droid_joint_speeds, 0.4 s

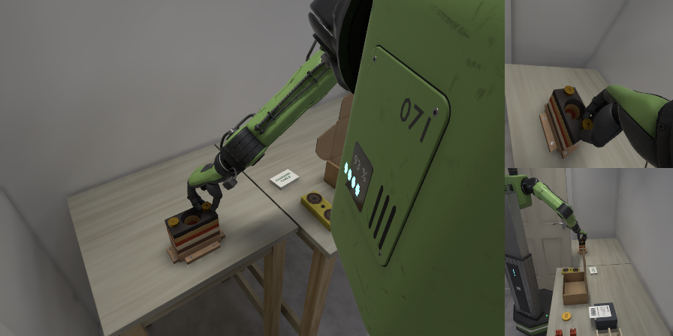R joints -47 63 113 -40 82, 293 -428 126, 1 0 -100, 91 -43 1, 18, tips 15 30 124, 23 64 125, 6 63 124, -10 41 57. Torso joints 929. Base. Camera 212 136 686, -5 -78 -62, -100 8 -2

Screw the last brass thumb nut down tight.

[0.53, -0.62, 0.13, -1.28, 0.34, 0.97, 0.000, 0.003, 0.000, 0.000, -0.003, 0.000, 0.000, -0.003, -0.001, 0.000, 0.000, 0.000, 0.000, 0.000, 0.000, 0.000]
